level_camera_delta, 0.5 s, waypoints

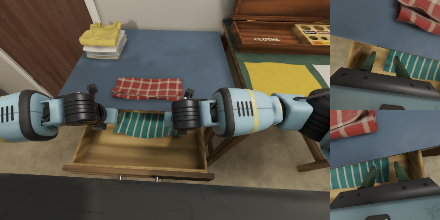R 57 490 255, 3 92 38, 100 -1 -5, 49. L -212 487 270, 0 92 39, 100 2 -3, 50. Base. Head 3 57. Camera 1230, 0 84 54, 100 0 0

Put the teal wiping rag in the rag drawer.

R501498500500500500500 L500499500500500500500 B501500500
